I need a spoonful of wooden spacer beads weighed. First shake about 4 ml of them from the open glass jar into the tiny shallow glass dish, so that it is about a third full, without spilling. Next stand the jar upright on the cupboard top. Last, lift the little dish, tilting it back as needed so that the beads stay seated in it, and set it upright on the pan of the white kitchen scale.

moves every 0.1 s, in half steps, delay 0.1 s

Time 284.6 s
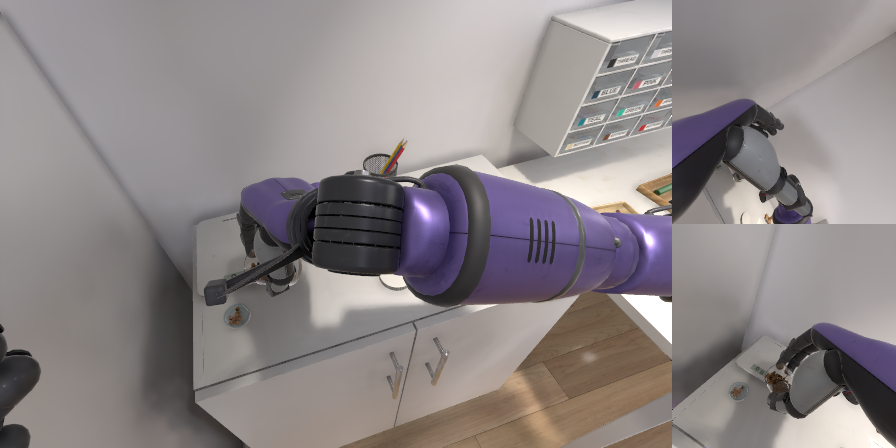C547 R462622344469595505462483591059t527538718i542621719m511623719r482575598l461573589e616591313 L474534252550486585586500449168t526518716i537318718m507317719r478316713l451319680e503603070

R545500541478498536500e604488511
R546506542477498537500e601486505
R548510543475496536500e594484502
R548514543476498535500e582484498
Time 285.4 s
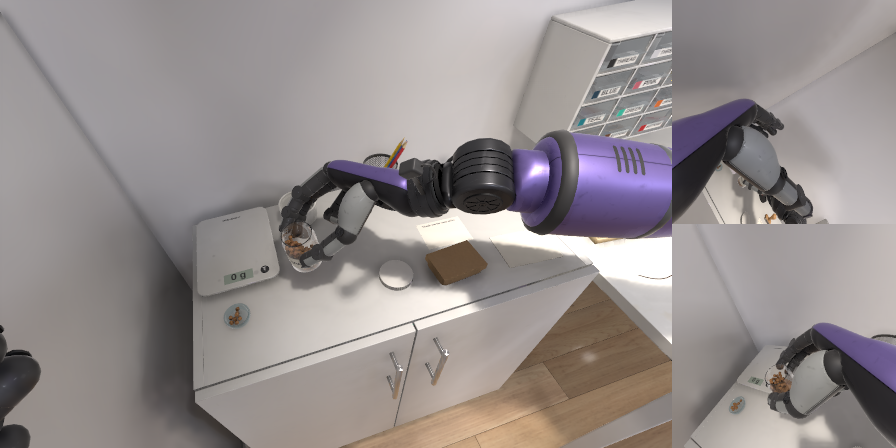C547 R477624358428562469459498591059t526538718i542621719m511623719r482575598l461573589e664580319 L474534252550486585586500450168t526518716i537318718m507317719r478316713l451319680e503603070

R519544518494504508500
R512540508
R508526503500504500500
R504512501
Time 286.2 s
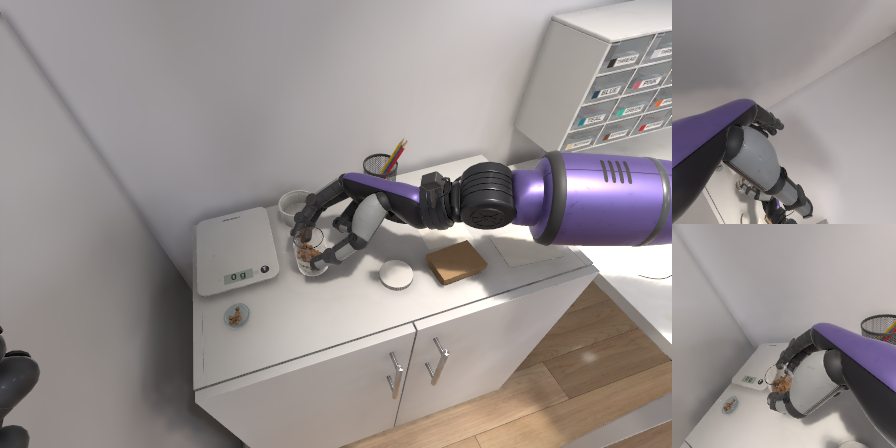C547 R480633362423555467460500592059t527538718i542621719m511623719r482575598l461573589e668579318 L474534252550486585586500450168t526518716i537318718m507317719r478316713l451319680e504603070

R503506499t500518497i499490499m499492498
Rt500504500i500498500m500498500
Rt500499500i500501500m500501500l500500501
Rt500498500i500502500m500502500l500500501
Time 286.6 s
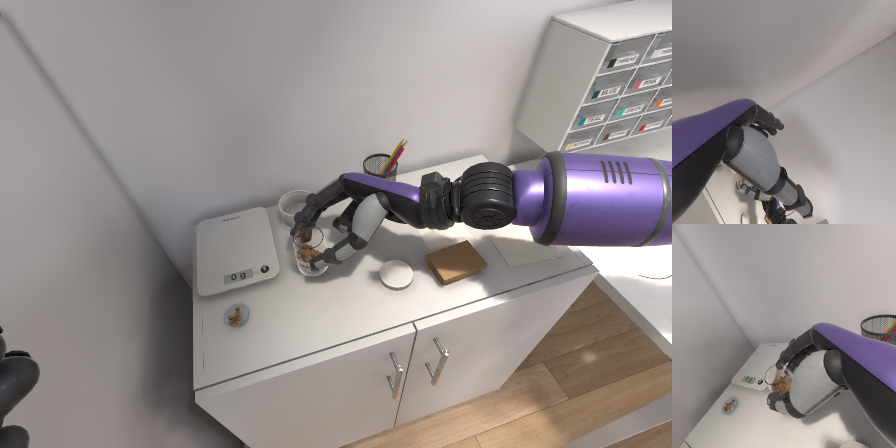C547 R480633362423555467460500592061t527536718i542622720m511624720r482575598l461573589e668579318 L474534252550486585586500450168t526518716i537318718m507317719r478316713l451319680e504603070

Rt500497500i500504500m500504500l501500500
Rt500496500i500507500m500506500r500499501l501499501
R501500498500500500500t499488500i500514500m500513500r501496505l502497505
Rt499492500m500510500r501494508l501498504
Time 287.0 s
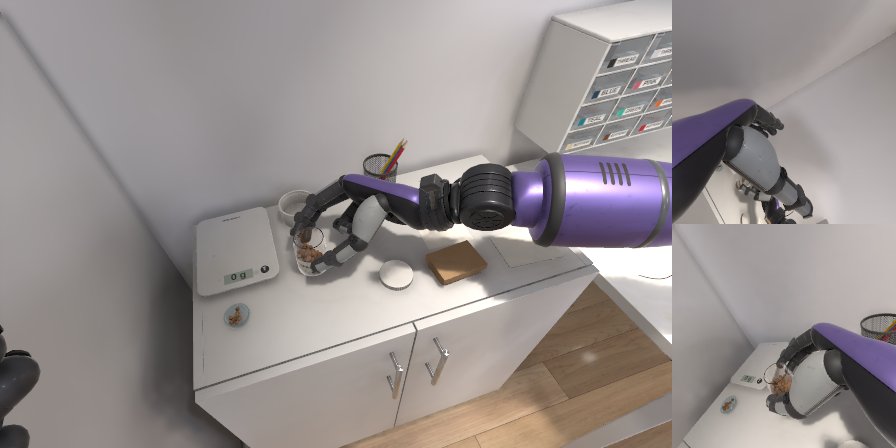C547 R480634362423555467460500592075t527530718i542631720m511632720r483574600l461571591e668579318 L474534252550486585586500450168t526518716i537318718m507317719r478316713l451319680e504603070

Rr500497511l501497509
R504498498l501499506
Rr500500504l501500506
Rr500500504l501500503
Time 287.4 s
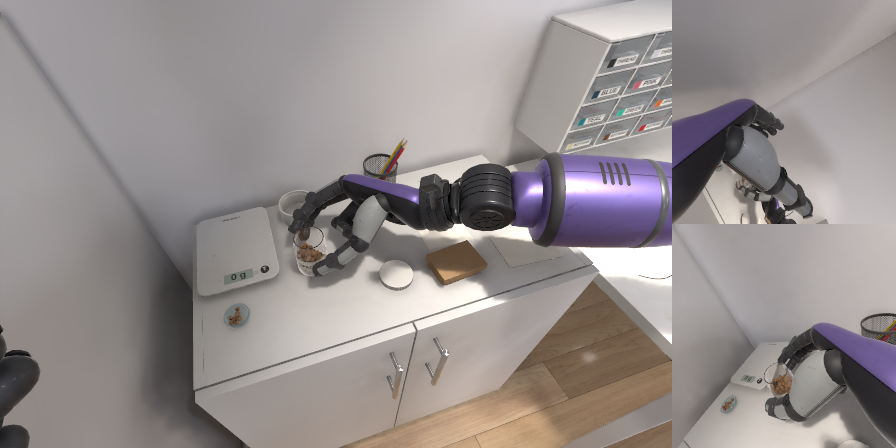C547 R480634362424555467460500592087t526525718i542638720m511638720r483571611l462569599e668579318 L474534252550486585586500450168t526518716i537318718m507317719r478316713l451319680e504603070

R501498498r500500504l500500503
Rl500500503
Rr500500502l501499502
Rl501499502
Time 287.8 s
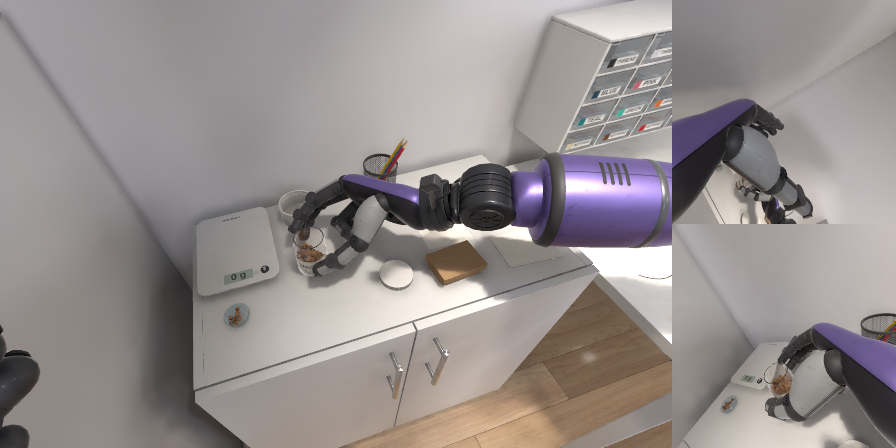C547 R480634362424555467460500592087t526525718i542638720m511638720r483570615l462569603e668579318 L474534252550486585586500450168t526518716i537318718m507317719r478316713l451319680e504603070

R506492499
R513476502
R523456509
R535434512500498500500
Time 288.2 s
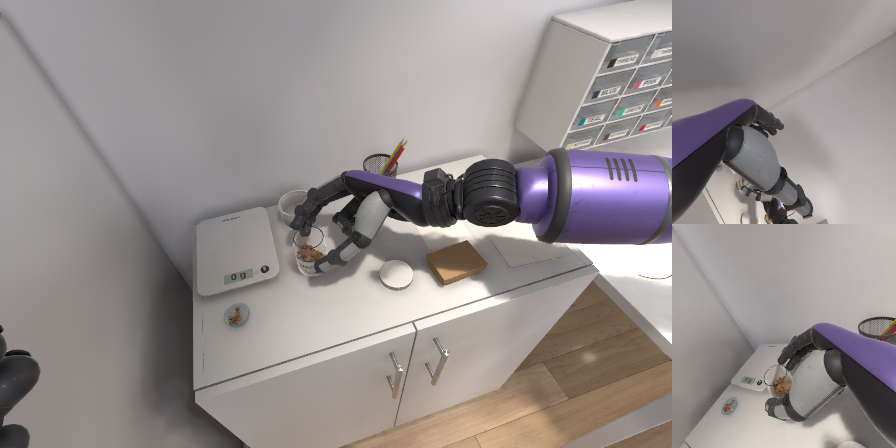C547 R483629363423555467461500592087t526525718i542638720m511638720r483570615l463568604e671577318 L474534252550486585586500450168t526518716i537318718m507317719r478316713l451319680e503603070

R530424509504492498500
R501436491514478490500
R471458475524466487500e451406619
R456478469527460485500e428426604
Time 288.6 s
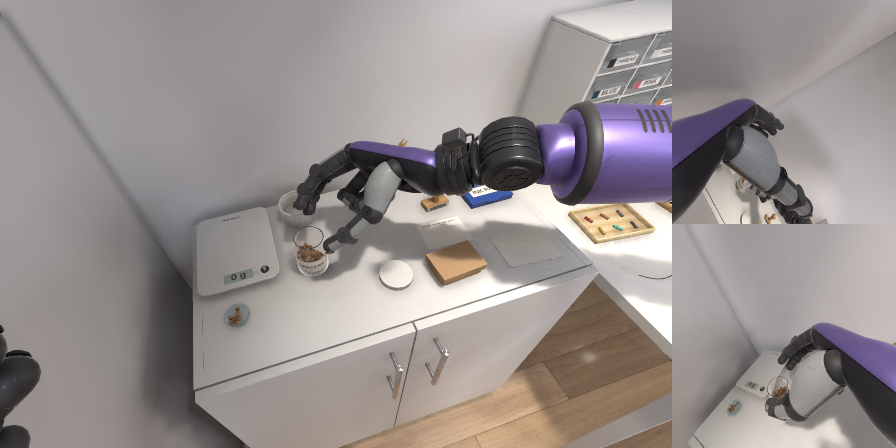C547 R483616361431563464449493586087t526525718i542638720m511638720r483570615l463568604e673562334 L474534252550486586587500450168t526518716i537318718m507317719r478316713l451319680e504603070

R455490464527460485500e415452580
R455488464527462485500e409478554
R455488464529464486500e405504532
R450488460529464486500e399526513
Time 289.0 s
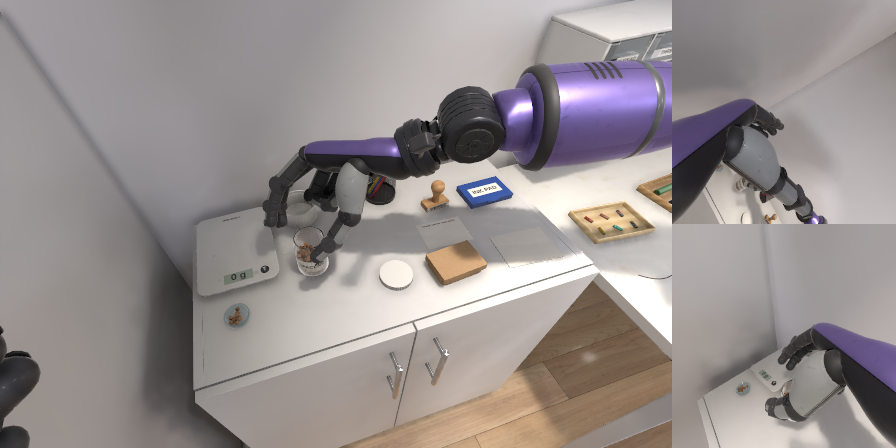C547 R473616353452579461424485563087t526525718i542638720m511638720r483570615l463568604e658554347 L474534252550486586587500450168t526518716i537318718m507317719r478316713l451319680e504603070

R448492459529466486500e393544496
R446490458530466489500e387548487
R448492456530466489500e384534492
R447494454528464488500e380516502
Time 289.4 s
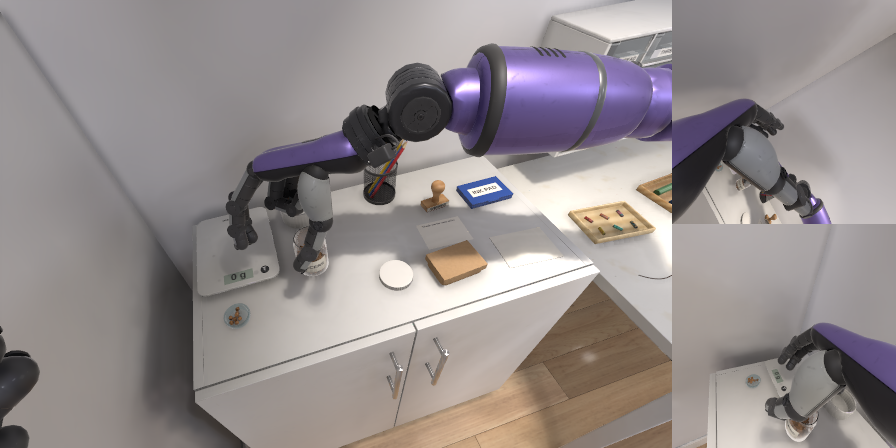C547 R463617345473591469408485535087t526525718i542638720m511638720r483570615l463568604e638559347 L474534252550486586587500450168t526518716i537318718m507317719r478316713l451319680e504603070

R448498456530466489500e378506503
R447512454530466489500
R448524452530466489500
R451536454527466489500
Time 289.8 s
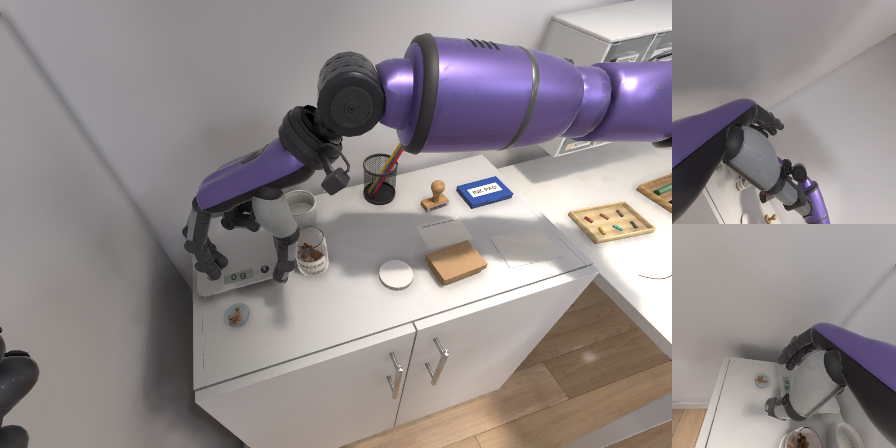C547 R452621337492599485400493505087t526525718i542638720m511638720r483570615l463568604e614559348 L474534252550486586587500450168t526518716i537318718m507317719r478316713l451319680e504603070

R455538459523470492500
R465530466519478496500
R477520477516484499500
R492508487
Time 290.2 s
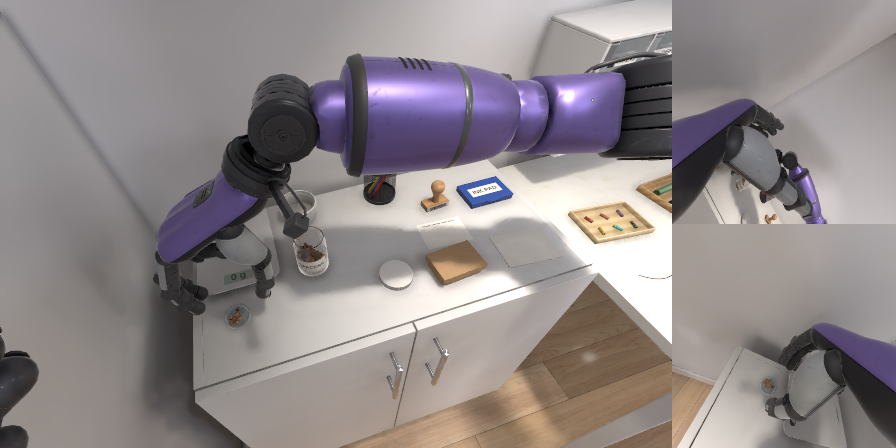C547 R445628331501600498401501486087t526525718i542638720m511638720r483570615l463568605e601559346 L474534252550486586586500450168t526518716i537318718m507317719r478316713l451319680e504603070

hold
hold
hold
hold
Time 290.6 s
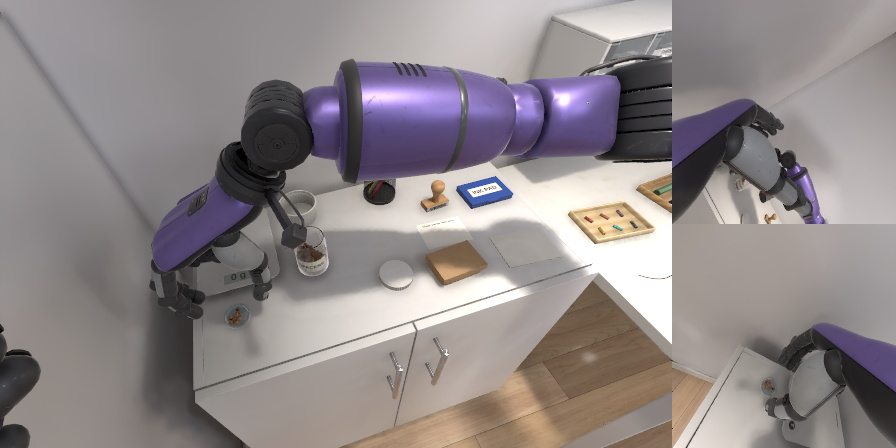C547 R444629330500600500401500485087t526525718i542638720m511638720r483570615l463568605e599559345 L474534252550486585586500450168t526518716i537318718m507317719r478316713l451319680e504603070

hold
R499500497
R498500496
hold
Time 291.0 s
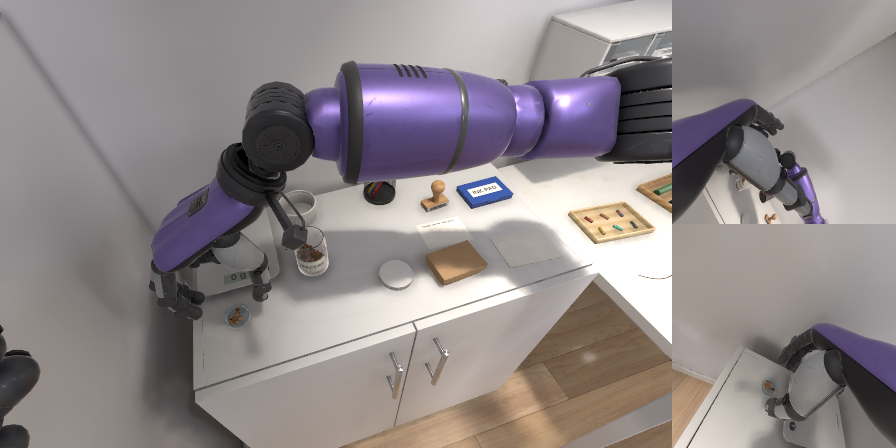C547 R443629330500600499401500485087t526525718i542638720m511638720r483570615l463568605e599559345 L474534252550486585586500450168t526518716i537318718m507317719r478316713l451319680e504603070

hold
R503498499
hold
R503506499t500508500i499492500m500492500
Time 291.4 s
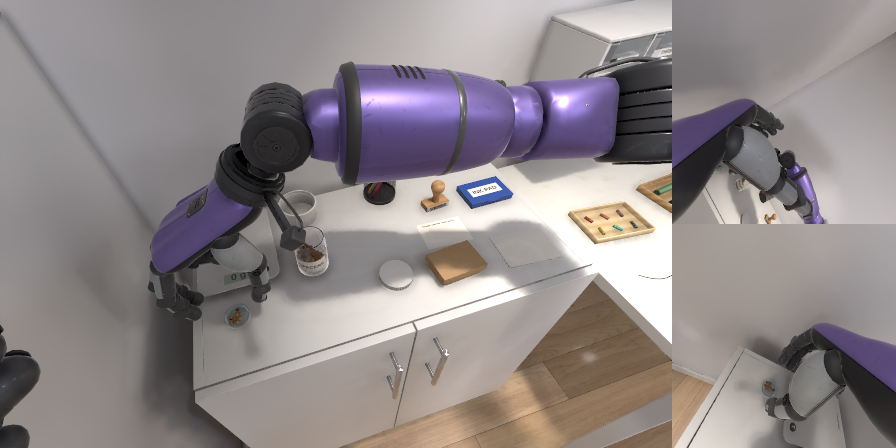C547 R443629330500600499401500485087t526525718i542638720m511638720r483570615l463568605e598559345 L474534252550486585586500450168t526518716i537318718m507317719r478316713l451319680e504603070

R503522499t500503500i499499500m500498500
R503536499t500510499i499495500m500495499r500501497l500501497
R500540500t500504500i500494500m500495500r499500500l501500500
R500534500t500504500i500495500m500495500r500500501
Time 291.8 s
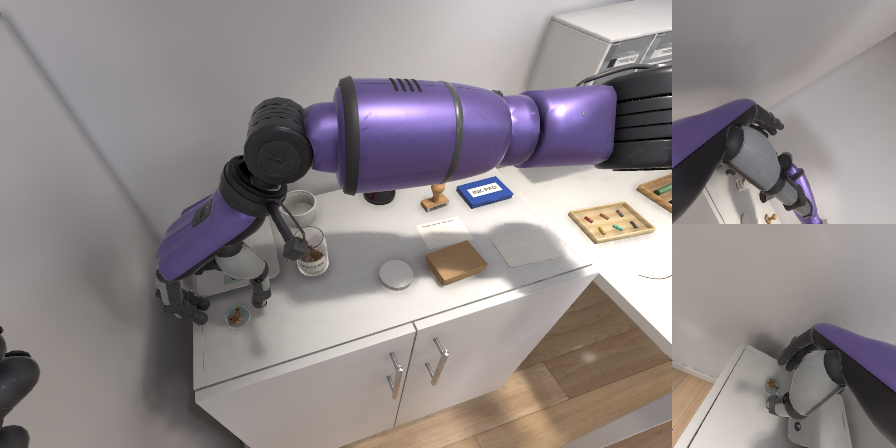C547 R443635330501600499401501485075t526533718i541634720m511633719r483571614l463569603e598561344 L474534252550486586586500450168t526518716i537318718m507317719r478316713l451319680e504603070

R501528498t500503500i501494500m500495500l500500502
R501522498t500504499i500497499l500501500
R501518498t501513498i500493499m500494499r500501496l500501496
R503512499t500501500i500499500m500499500r499500500l501500500
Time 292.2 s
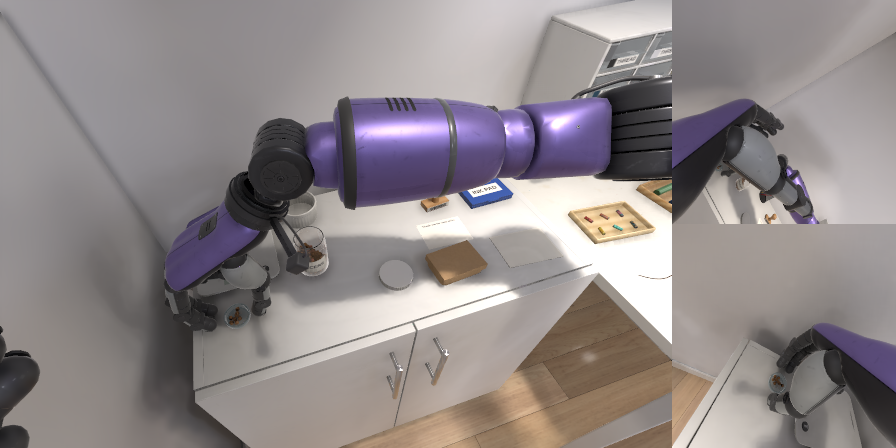C547 R443642330501600499401500485063t527537717i541626719m511627719r483570616l463569604e598563342 L474534252550486586586500450168t526518716i537318718m507317719r478316713l451319680e504603070

Rt500505499i500496500m500496499r500500497l501500498
Rt499495501i500502501m500502501r500500502l500499502
Rt499494501i500503500
hold
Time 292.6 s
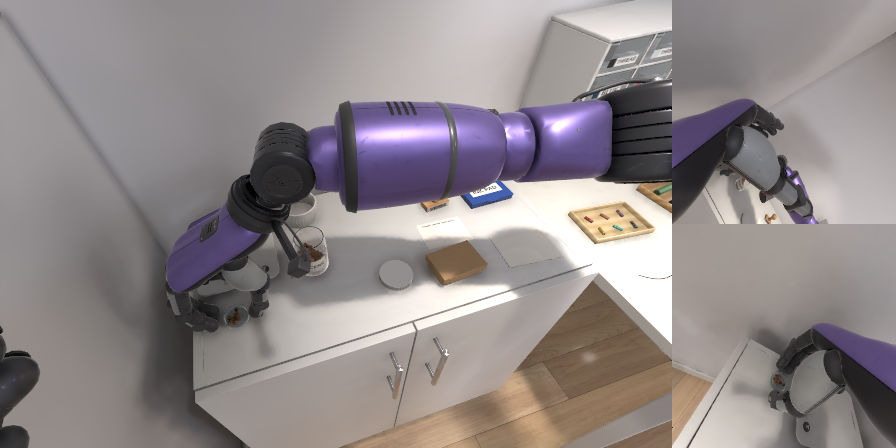C547 R443642330500600499401500485056t527542717i541624719m511625719r483570614l463568603e598564341 L474534252550486585586500450168t526518716i537318718m507317719r478316713l451319680e504603070

Rt499493501i500503500
Rt499494501i500500501
R506500499i500499500
Rt499495501
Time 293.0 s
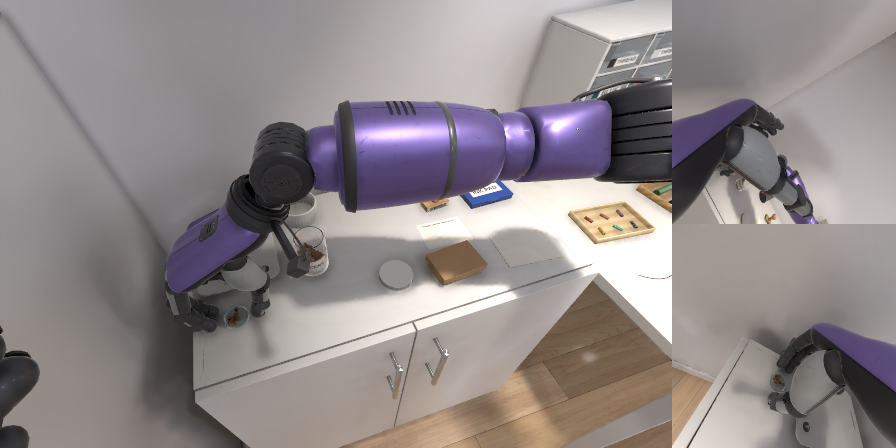C547 R443642330500600500401500485065t526536718i541627720m511626719r483571615l462568604e598564341 L474534252550486585586500450168t526518716i537318718m507317719r478316713l451319680e504603070

hold
Rt500498501
Rt500499500
R503502499t500501500m500499500
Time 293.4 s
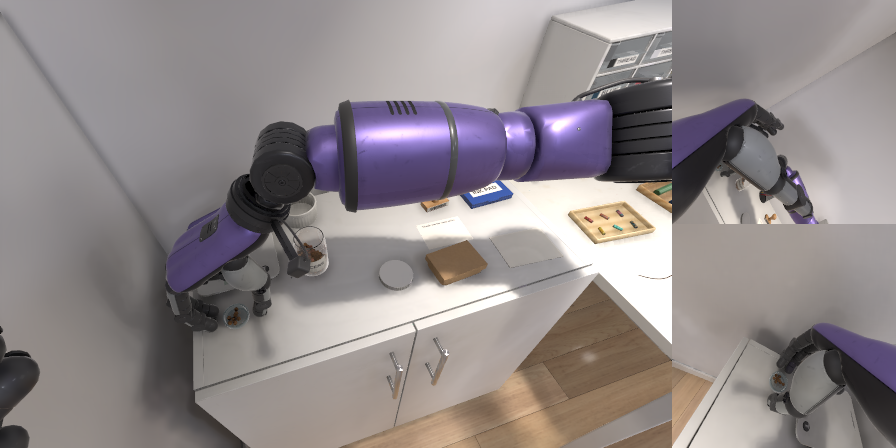C547 R443642330500600500401500485064t526535718i541626719m511626720r483571615l462568604e598564341 L474534252550486585586500450168t526518716i537318718m507317719r478316713l451319680e504603070

Rt500507499i500496500m500494499
Rm500494500
Ri500496500m500495500
Rt500505500i500496500m500496500
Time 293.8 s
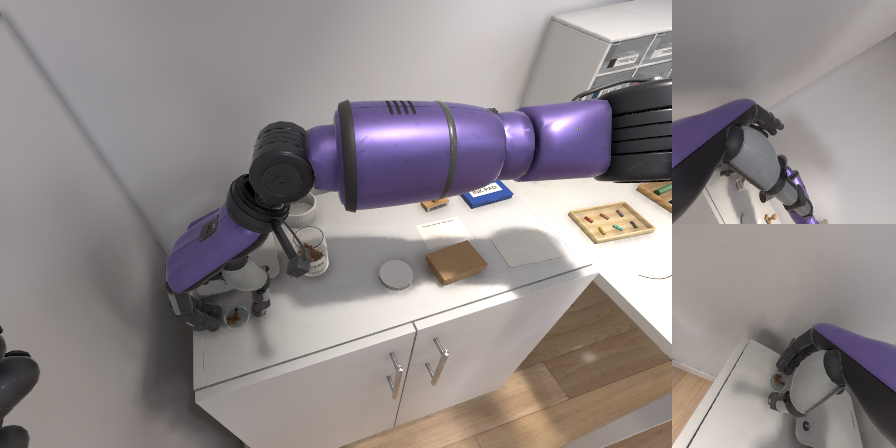C547 R443642330501600500401501485056t526539718i541622719m511621719r483571615l462568604e598564341 L474534252550486585586500450168t526518716i537318718m507317719r478316713l451319680e504603070

Ri500496500m500495500
Rt500504500i500496500m500495500
Rt500506500i500496500m500495500
Ri500496500m500495500
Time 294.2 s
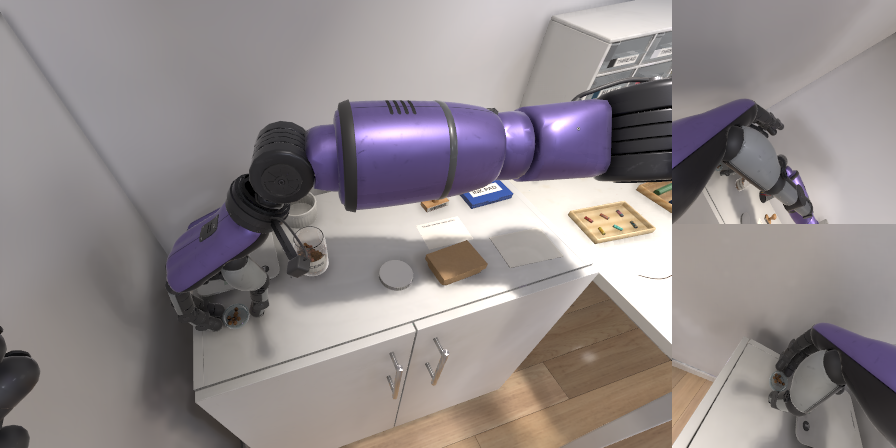C547 R443642330501600500401501485049t526542718i541618719m511615719r483571615l462568604e598564341 L474534252550486585586500450168t526518716i537318718m507317719r478316713l451319680e504603070

Rt500506500i500496500m500495500
Rt500502499i500496500m500499500
Ri500496500
Rt500504499i500501500m500499499
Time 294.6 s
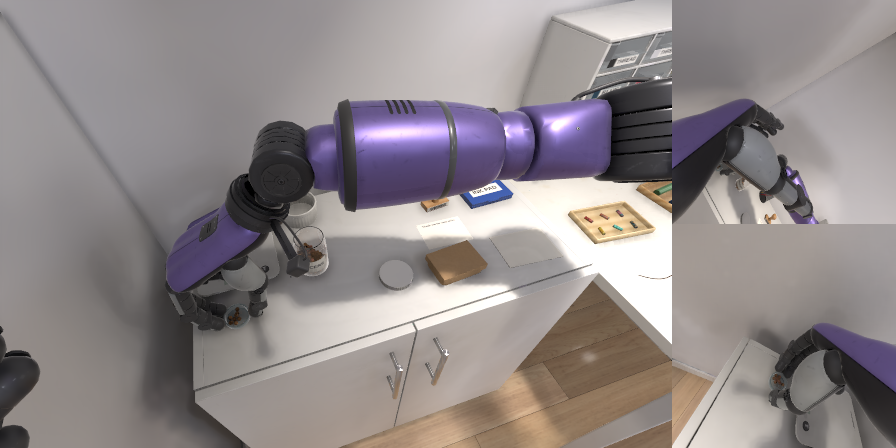C547 R443642330501600500401501485043t526544718i541613719m511612720r483571615l462568604e598563341 L474534252550486585586500450168t526518716i537318718m507317719r478316713l451319680e504603070

Rt501507499i500500499m500497499r500500499l501500499
Rt501509499m500496499r500500495l501501495
Ri500498500
Rr500500495l501501496
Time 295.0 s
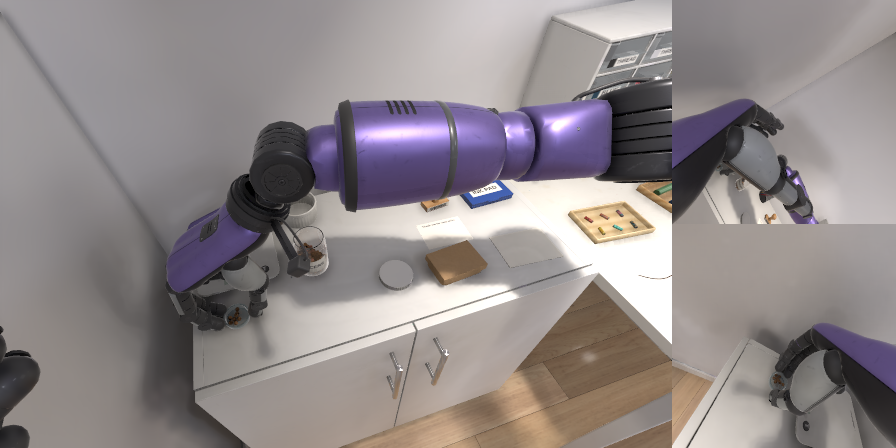C547 R443642330501600500401500485042t526545718i542614719m511612719r483571611l463569600e598564341 L474534252550486585586500450168t526518716i537318718m507317719r478316713l451319680e504603070

Rr500501495l501501496
Rr500501495l501501496
Rr499501495l500501496
R503496499r499501496l500501496
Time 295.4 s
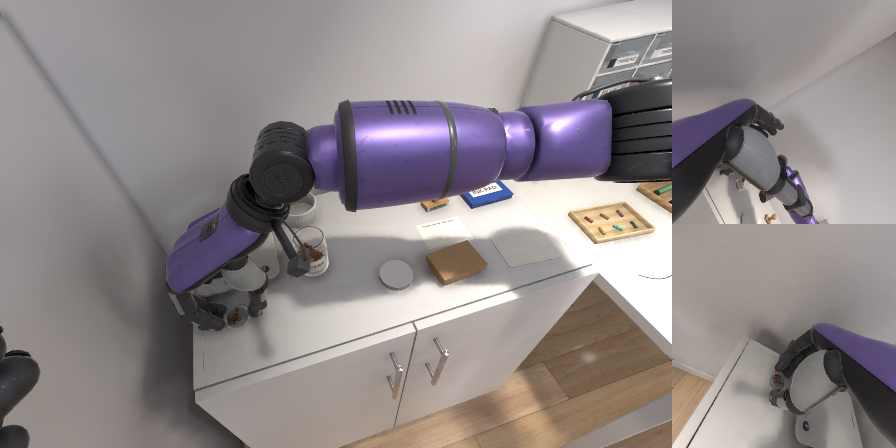C547 R443642330500600500401500485041t526545718i542613719m511612719r483571606l463570596e598564341 L474534252550486585586500450168t526518716i537318718m507317719r478316713l451319680e504603070

R503488499
R501480498r500502498
R502474497
R502468497
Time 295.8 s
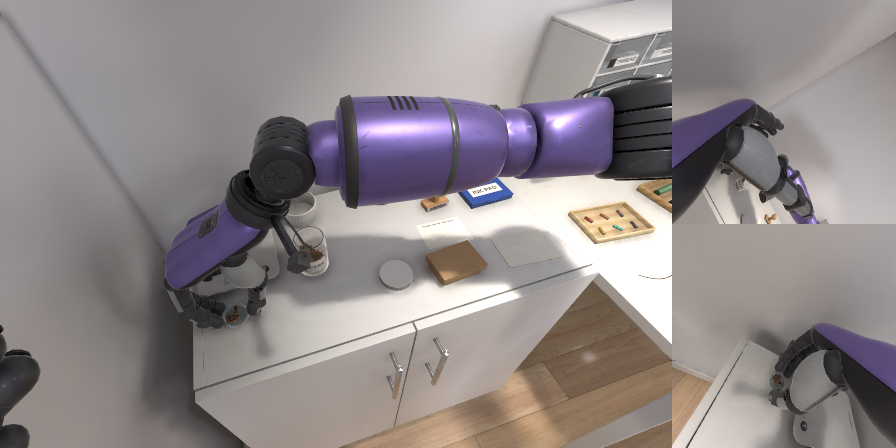C547 R443640330500600500401500485041t527546718i542613720m511612720r483572603l462571593e598563342 L474534252550486585586500450168t526518716i537318718m507317719r478316713l451319680e504603070

R503460499
R499456509500506500500
R496458524498516499500
R495472538499524497500
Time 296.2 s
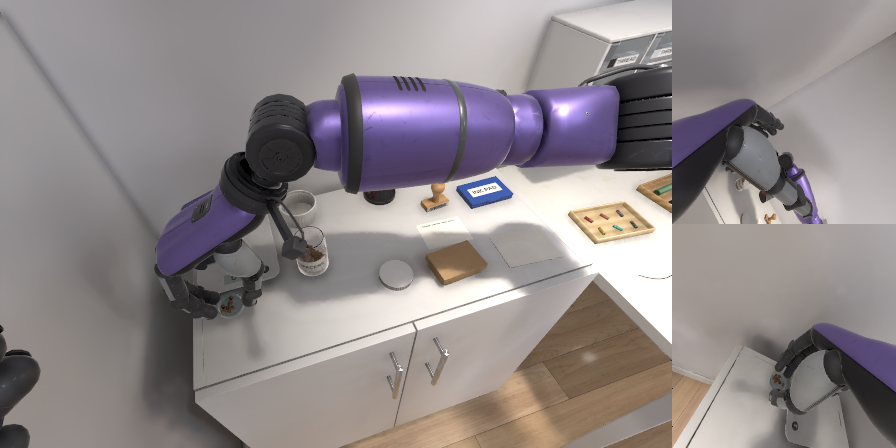C547 R443631332499600500401499489041t527546718i542613720m511612720r483573602l462571593e599561344 L474534252550486585586500450168t526518716i537318718m507317719r478316713l451319680e503603070

R491486548500530500500
R491498548500534500500
R493500549501534498500
R490498549503532499500
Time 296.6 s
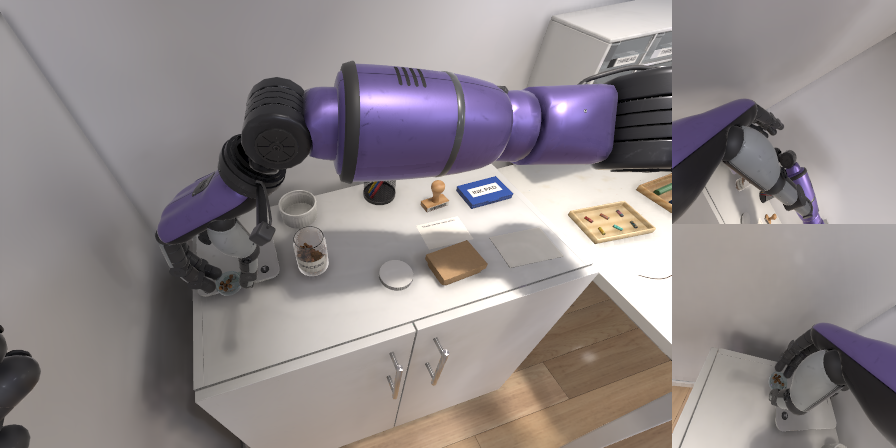C547 R441629342500600498401500513041t527546718i542613720m511612720r483573602l462571593e598561343 L474534252550486585586500450168t526518716i537318718m507317719r478316713l451319680e504603070

R490498549504532501500
R493498549504534501500
R493496549504534501500e457502482
R491498548504534501500
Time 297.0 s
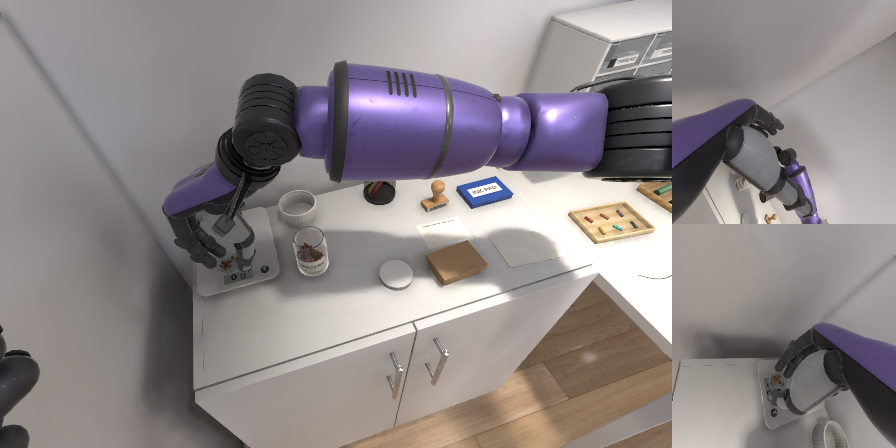C547 R439629354500600498408501539041t527546718i542613720m511612720r483573602l462571593e595563341 L474534252550486585586500450168t526518716i537318718m507317719r478316713l451319680e504603070

R490498549504534501500
R491500548503532499500
R491498548504532498500
R492500546506532499500
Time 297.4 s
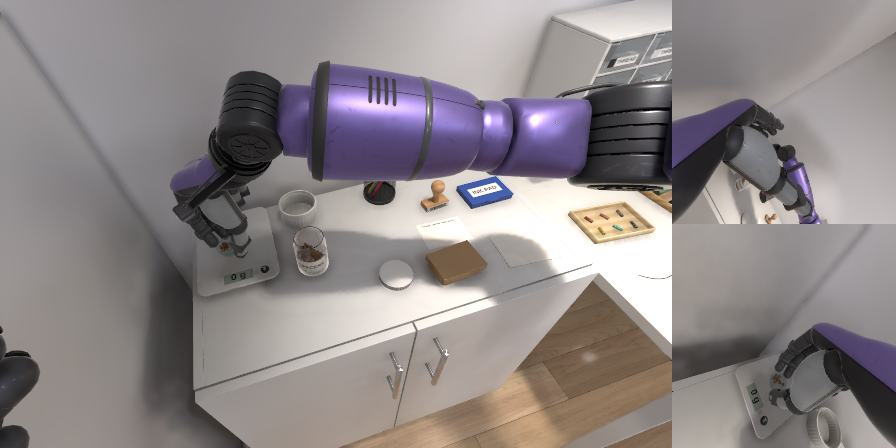C547 R436629365500600497421501562041t527546718i542613720m511612720r483573602l462571593e590564338 L474534252550486586586500450168t526518716i537318718m507317719r478316713l451319680e504603070

R491504540504528501500t499506499i499497499r499501499
R495514528506520499500
R499526516506512499500
R502524504
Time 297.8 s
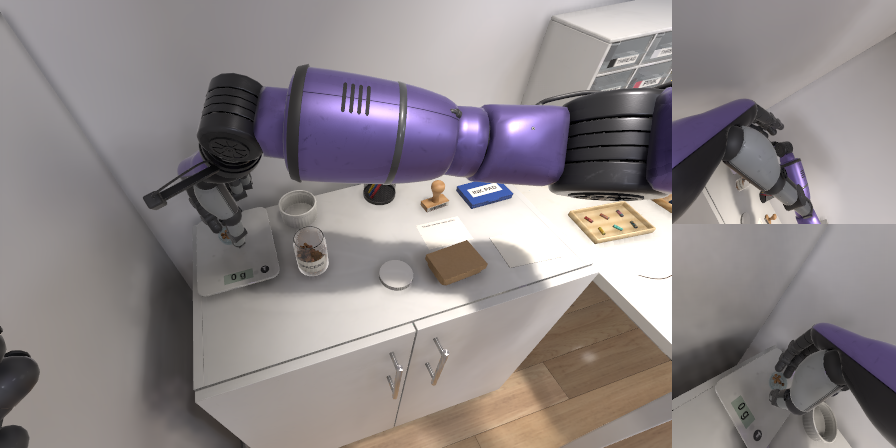C547 R434632374500600498435502576041t526545718i541613719m511612719r482573602l462571592e582564334 L474534252550486586586500450168t526518716i537318718m507317719r478316713l451319680e504603070

R504512498
hold
hold
hold
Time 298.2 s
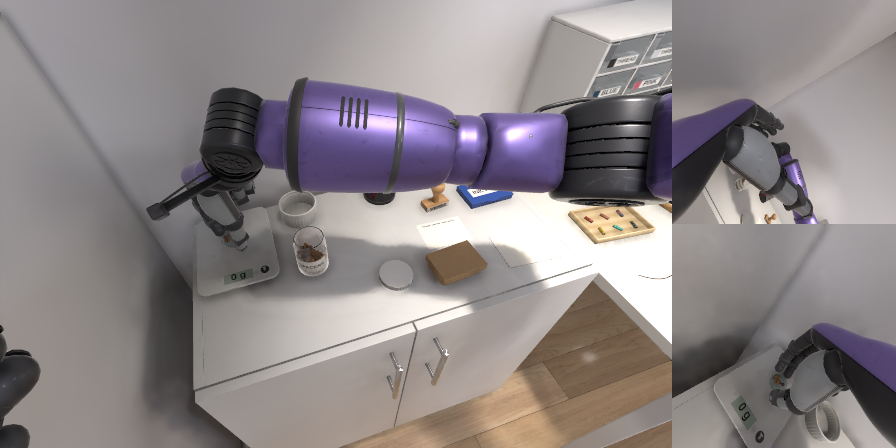C547 R435634374500600500435500576041t526545718i541613719m511612719r482573602l462571592e582565334 L474534252550486585586500450168t526518716i537318718m507317719r478316713l451319680e504603070

hold
R503496499
R502494501
hold
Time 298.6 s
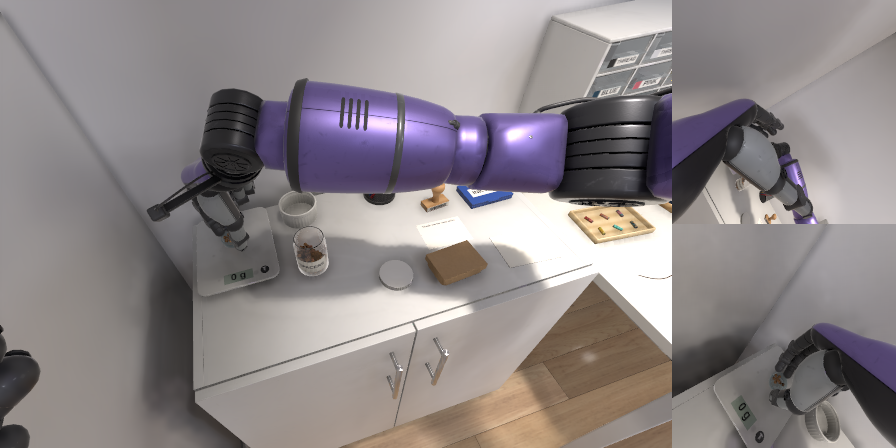C547 R435634374500600500435500576041t526545718i541613719m511612719r482573602l462571592e582565334 L474534252550486585586500450168t526518716i537318718m507317719r478316713l451319680e504603070

hold
R501500498
R501508498
R504514498
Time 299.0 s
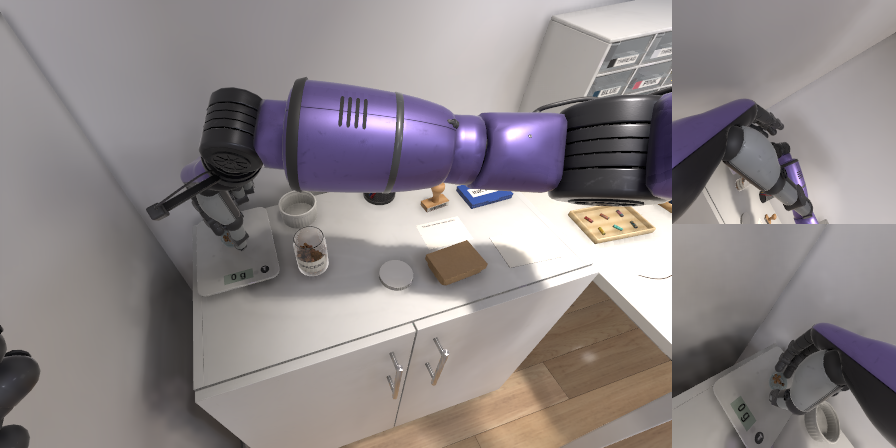C547 R434634374500600500435500576041t526545718i541613719m511612719r482573602l462571592e582565334 L474534252550486585586500450168t526518716i537318718m507317719r478316713l451319680e504603070

R504516498
R501510498
R501506498
R501502498
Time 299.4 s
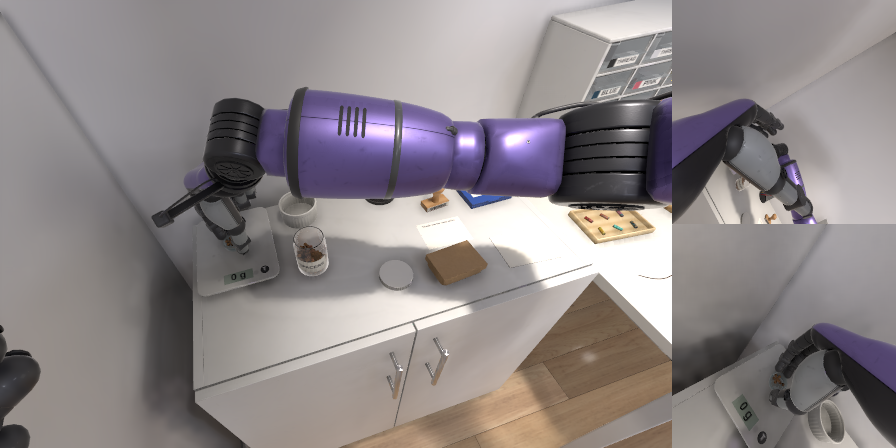C547 R435638374500600500435500576041t525545718i541613719m511612719r482573602l462571592e582566333 L474534252550486585586500450168t526518716i537318718m507317719r478316713l451319680e504603070

hold
hold
Rt501503500i500499500m500498500
R504500498t501500500i500501500m500499500l500500501
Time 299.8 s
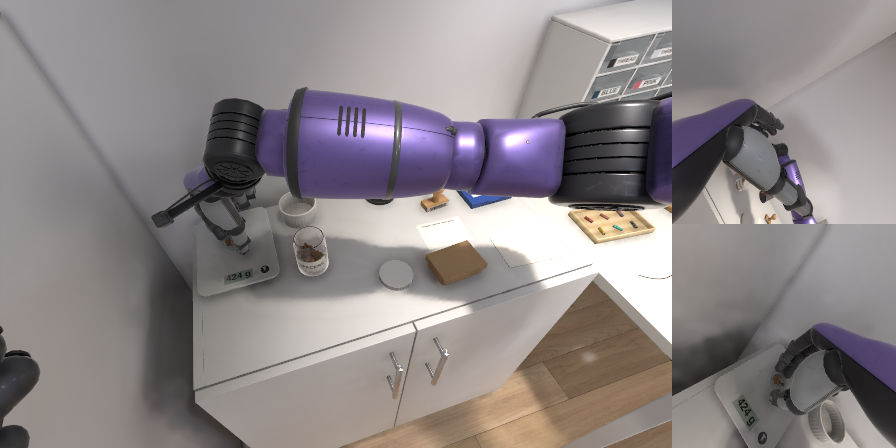C547 R434638374500600500435500576041t525545718i541613719m511612719r482573602l462571592e582566333 L474534252550486585586500450168t526518716i537318718m507317719r478316713l451319680e504603070

Rt500498500i500502500m500502500l500500501
Rt500497500i500503500m500503500l501500500
Rt500496500i500504500m500504500l501500500
R501496498t500492500i500508500m500511500r500499503l501499502
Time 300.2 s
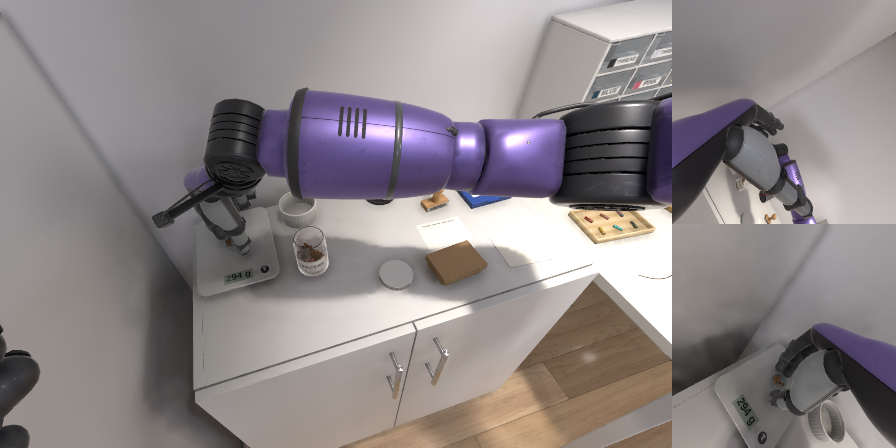C547 R435638374500600500435500576046t526543718i541616719m511615720r482574602l462571593e582566333 L474534252550486585586500450168t526518716i537318718m507317719r478316713l451319680e504603070

R503480499t500483499i500516500m500517499r500498508l501498507
R504458498499502502500r500498508e477482506
R513430499497504508500t501495500r500498508l501499507
R528420502494508513500r500498505l501500503
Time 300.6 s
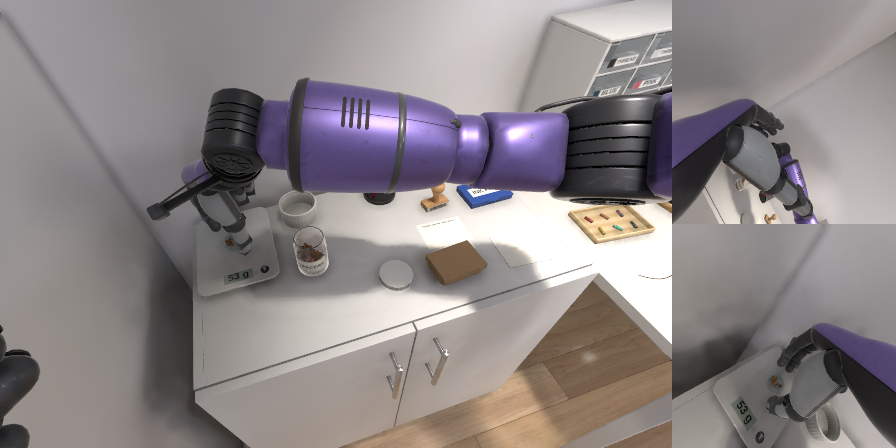C547 R435632374498600500436499577077t526528717i541631719m511631719r482571610l462569599e583565334 L474534252550486585586500450168t526518716i537318718m507317719r478316713l451319680e504603070

R548436504487516523500r500500504l501500503
R565460504478522531500r500500503l501500502
R573476504477524537500t500501500
R573478504478524536500e596522498
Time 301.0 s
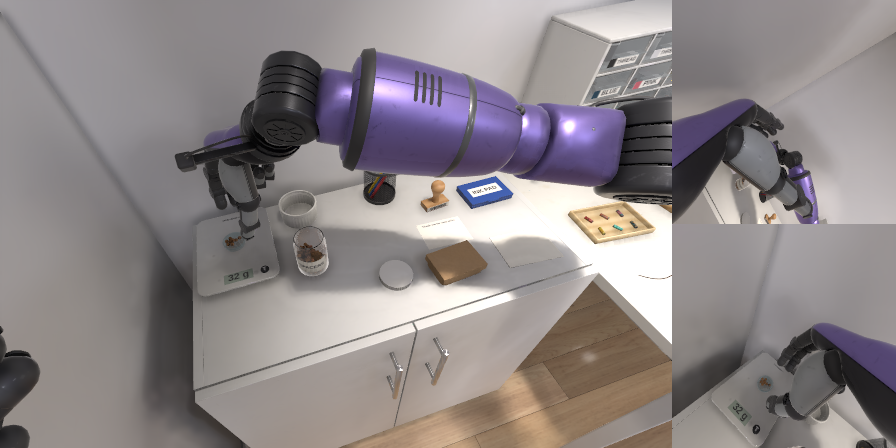C547 R444618373476597492448494585076t527531718i541632719m511632719r482570615l463569603e600569337 L474534252550486585586500449168t526518716i537318718m507317719r478316713l451319680e503603070

R568478501477524533500l500500501e587516497
R565476501480524532500e581512493
R564482498481522531500e575516484
R562482499481522531500
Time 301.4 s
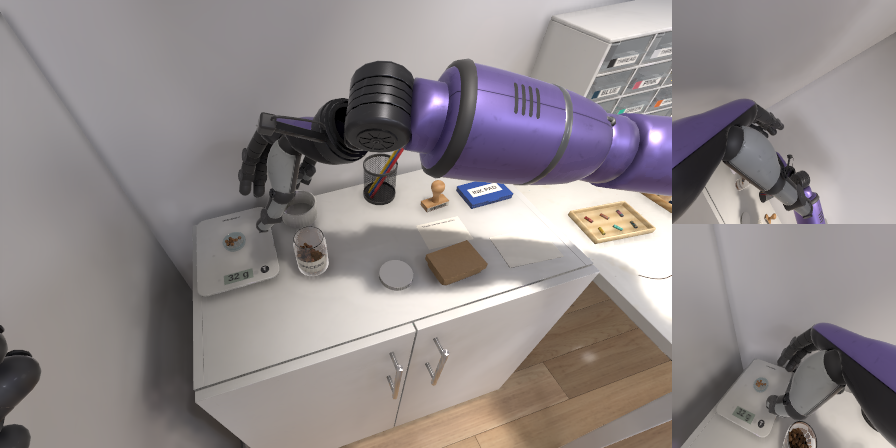C547 R457612373447584487467494594075t527531718i541632719m511632719r482570616l462569604e628574336 L474534252550485585586500449168t526518716i537318718m507317719r478316713l451319680e503603070

R551486497482518526500e541540451
R540488499486514520500e520540450
R523494499493508510500
hold
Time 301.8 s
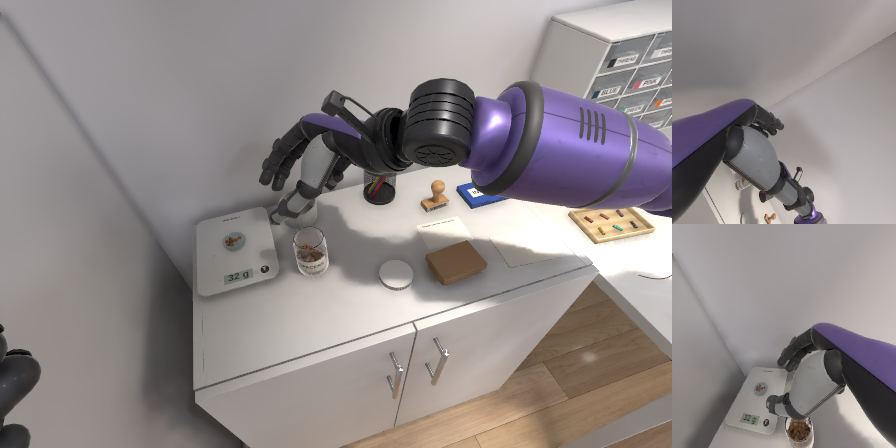C547 R466608372430570486480500598075t527531718i541632719m511632719r482570616l462569604e645582324 L474534252550486585586500449168t526518716i537318718m507317719r478316713l451319680e503603070

R502500501
hold
hold
hold
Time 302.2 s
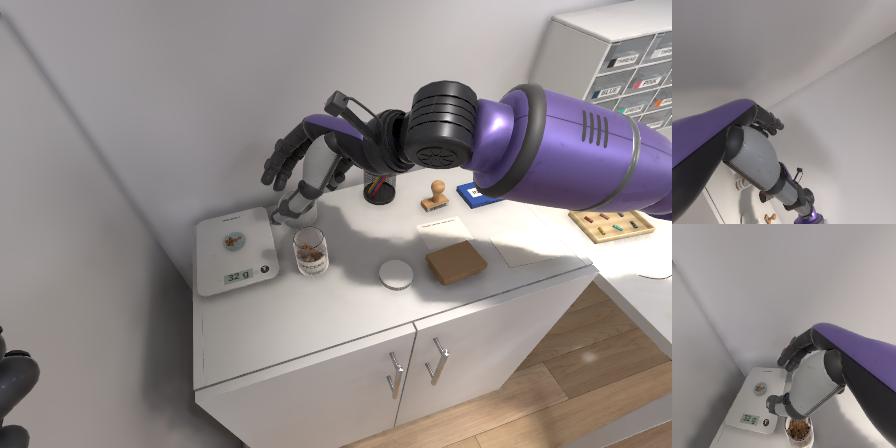C547 R466608373430570486480500598075t527531718i541632719m511632719r482570616l462569604e645582324 L474534252550486585586500450168t526518716i537318718m507317719r478316713l451319680e504603070

hold
hold
hold
hold
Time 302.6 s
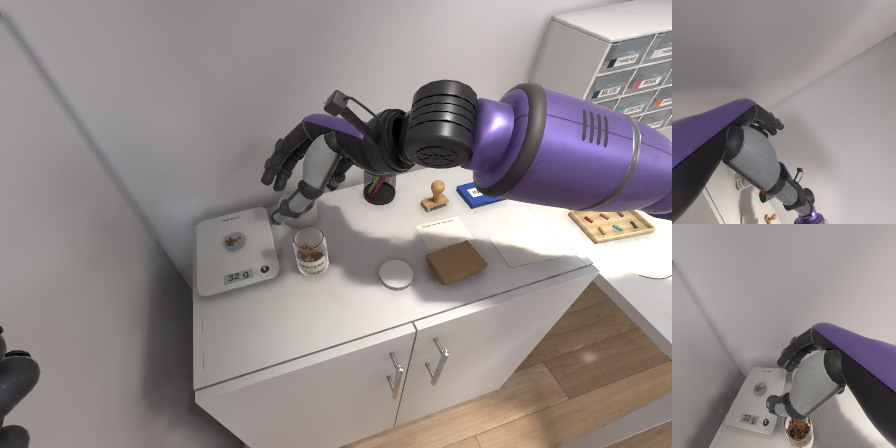C547 R466608373431571486480500598075t527531718i541632719m511632719r482570616l462569604e645582325 L474534252550486585586500450168t526518716i537318718m507317719r478316713l451319680e504603070

hold
hold
hold
hold
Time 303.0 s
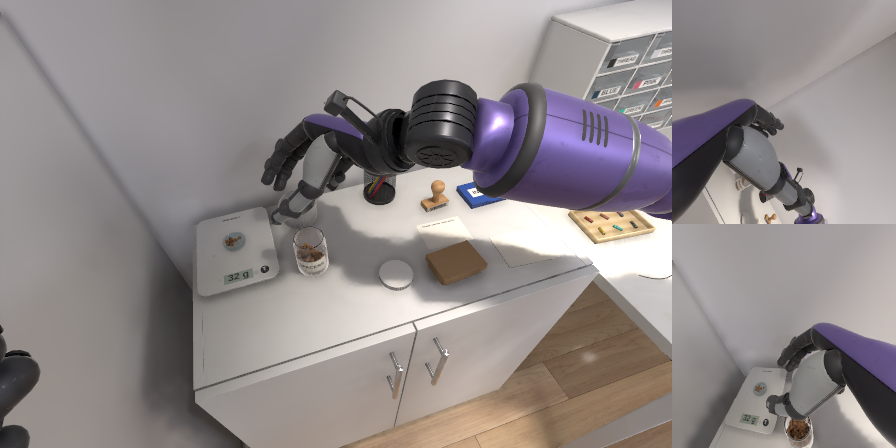C547 R466608373431571486480500598075t527531718i541632719m511632719r482570616l462569604e645582325 L474534252550486585586500450168t526518716i537318718m507317719r478316713l451319680e504603070

hold
hold
hold
hold
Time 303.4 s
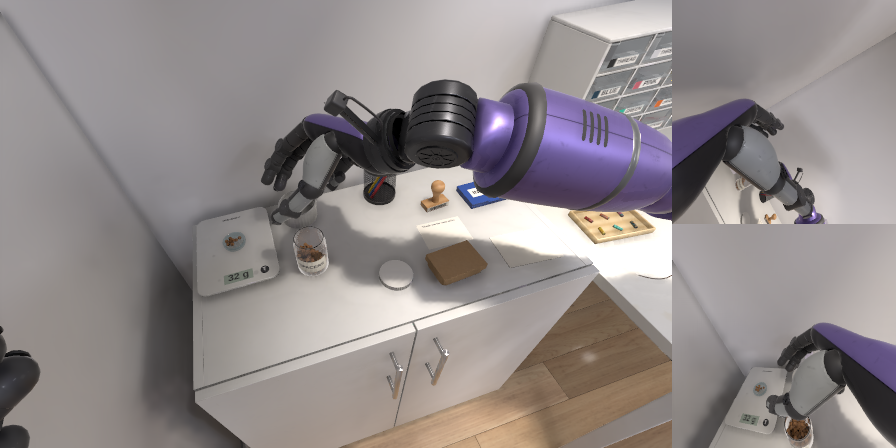C547 R466608373431571486480500598075t527531718i541632719m511632719r482570616l462569604e645582325 L474534252550486585586500450168t526518716i537318718m507317719r478316713l451319680e504603070

done
